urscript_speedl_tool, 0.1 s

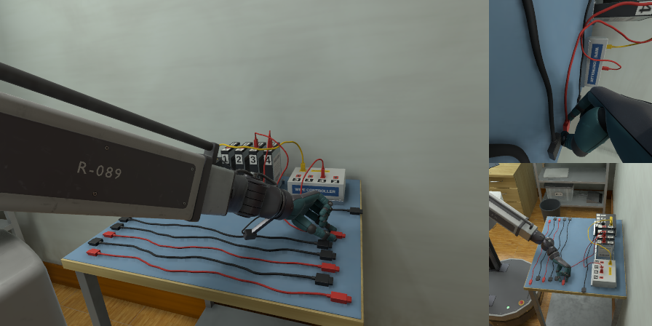R 164 376 581, 75 60 -28, 35 0 94, 6, tips 13 29 122, 15 65 123, 6 36 87, -9 31 78, -18 32 70. Base. Camera 386, -3 31 95, 100 9 0

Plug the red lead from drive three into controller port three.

speedl(in_tool([0.004, 0.002, 0.001, 0.00, 0.00, 0.00]), a=5)
rq_move(255)
set_thumb([0.000, 0.000, 0.000])
set_index([0.000, 0.000, 0.000])
set_middle([0.000, 0.000, 0.000])
set_ring([0.000, 0.000, 0.000])
set_little([0.000, 0.000, 0.000])
set_base([0.000, 0.000, 0.00])
